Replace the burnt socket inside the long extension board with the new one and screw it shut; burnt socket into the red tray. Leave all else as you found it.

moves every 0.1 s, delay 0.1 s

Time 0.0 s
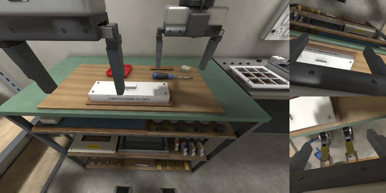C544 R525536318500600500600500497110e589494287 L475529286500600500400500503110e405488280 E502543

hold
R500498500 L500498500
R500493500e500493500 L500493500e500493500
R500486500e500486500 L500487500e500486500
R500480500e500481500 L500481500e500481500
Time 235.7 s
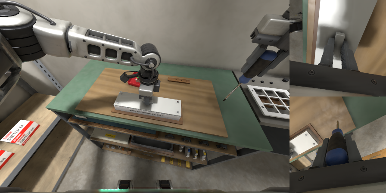C551 R579549314500600500588500453029e624517262 L504597323500600500520500598015e436521308 E500550

L500502500
hold
hold
hold
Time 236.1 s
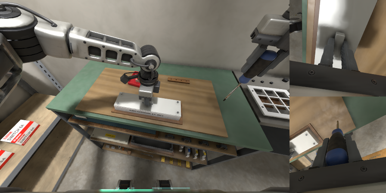C551 R579549314500600500588500453029e624517262 L504598323500600500520500598015e437521308 E500550

L500501500500500500518
hold
hold
hold
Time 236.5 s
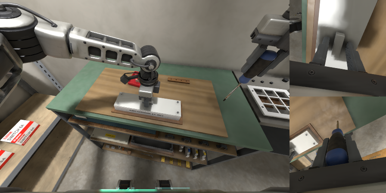C551 R579549314500600500588500453029e624517262 L504598323500600500520500598033e437521308 E500550

L500498500
L500491500
L499485500
L495484499502502502500
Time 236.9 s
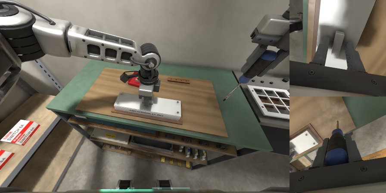C551 R579549314500600500588500453029e624517262 L504595323500600500520500598033e436519308 E500550

L490486499503506505497
L485491500505510508500
L481496500507513510500
L478499499508514511500
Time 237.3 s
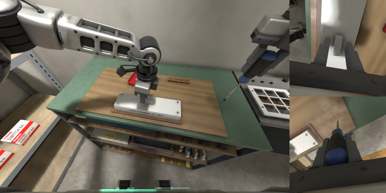C551 R579549314500600500588500453029e624517262 L498591323490599508533495594030e435514307 E500550

L478500499508514511497
L477500500507514511500
L478499500507514512500
L479498500508514512500
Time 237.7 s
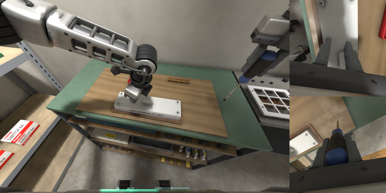C551 R579549314500600500588500453029e624517262 L488590323477595523553492584027e434509306 E500550

L479499500508514511496e501486496
L479499500508514511500e501486496
L479498500507514511500
L479498500507514511500
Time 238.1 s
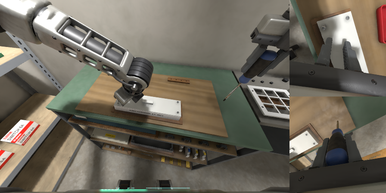C551 R579549314500600500588500453029e624517262 L479590323469586540571493570023e435504304 E500550

L479498500508514511497
L482499499507513511500
L485501500506512510500e500503501
L490507500504508506500e496515504
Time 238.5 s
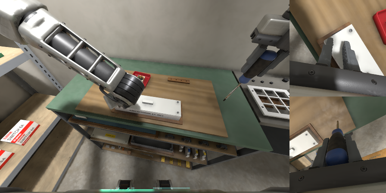C551 R579549314500600500588500453029e624517262 L471589323466576555584499554020e434503304 E500550

L494513500502503502500e493522506
L497510500e495516504
hold
hold
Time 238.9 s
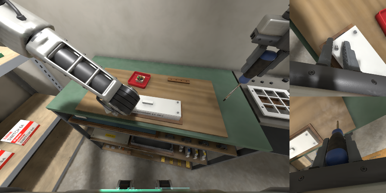C551 R579549314500600500588500453029e624517262 L469593323466574557586500551020e432509305 E500550

hold
L500501500499498500500e499505501
L500503500499496500500e498510502
L500505501499495499500e498513502
L500506501499496499500e497513502
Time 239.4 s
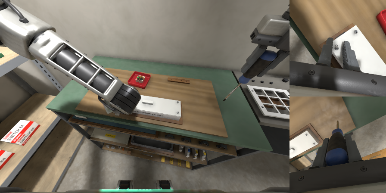C551 R579549314500600500588500453029e624517262 L469594323464575555584500555020e431512306 E500550

L500506500e498510502
L500506500500499500500
hold
hold
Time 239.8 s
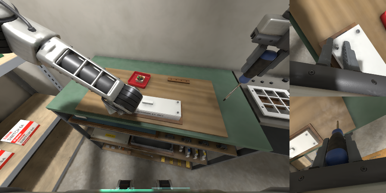C551 R579549314500600500588500453029e624517262 L469596323462576554582500557020e431515307 E500550

L500501499
L500501499500500500496
L500500500
L500500500500500500496
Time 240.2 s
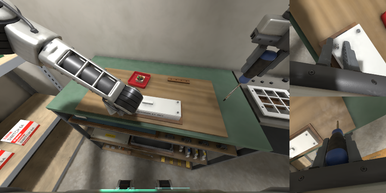C551 R579549314500600500588500453029e624517262 L469597323462576554582500557016e431515307 E500550

hold
L500500500500500500497
hold
L500500500500500500497
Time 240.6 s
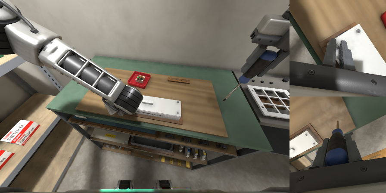C551 R579549314500600500588500453029e624517262 L469596323462576554582500557009e431515307 E500550

hold
hold
hold
L500492500
L500485500499500500500
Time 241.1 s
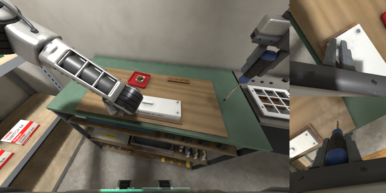C551 R579549314500600500588500453029e624517262 L469595323462576554582500557008e431515307 E500550

L499484501498500498500
L498487502495500496500
L498493502490500494500
L500498501487500491500
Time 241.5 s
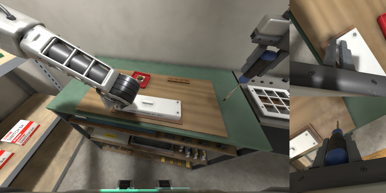C551 R579549314500600500588500453029e624517262 L469590324467582547582500557008e424511304 E500550

L500500501485500489500
L499501501485500489500
L499502501485500489500
L500502500485500489500
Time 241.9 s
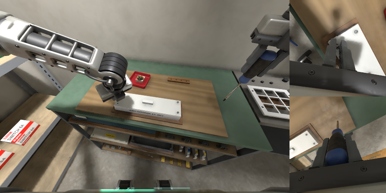C551 R579549314500600500588500453029e624517262 L469590324481594527582500557008e413513300 E500550

L500502500485500489500
L500502500485500489500
L500503501487500491500
L499505502490500493500e493506497
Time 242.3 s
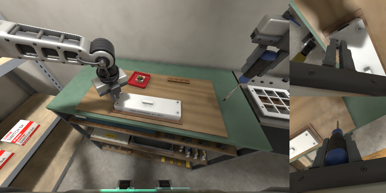C551 R579549314500600500588500453029e624517262 L469591324496600506582500557008e406517297 E500550

L499508501494500496500
L499510500
hold
L500502500500500500500
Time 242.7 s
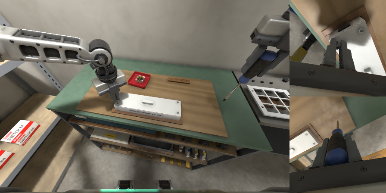C551 R579549314500600500588500453029e624517262 L468595324499600500582500557008e405519297 E500550

hold
hold
L500503500
L500505500
L500505500
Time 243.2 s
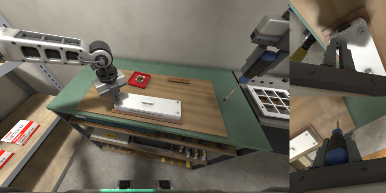C551 R579549314500600500588500453029e624517262 L468596324500600500582500557008e405519297 E500550

L500504500
L500503500
hold
hold
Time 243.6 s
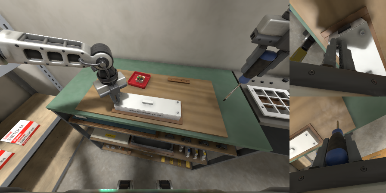C551 R579549314500600500588500453029e624517262 L468597324500600501582500557008e405520297 E500550

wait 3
L500502500
L500504500
L500504500
hold
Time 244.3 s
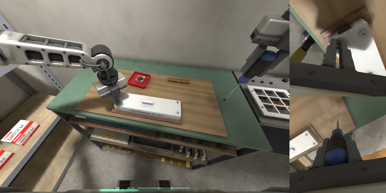C551 R579549314500600500588500453029e624517262 L468598324500600500582500557008e406521298 E500550

hold
hold
L500500500500500500506
hold
hold
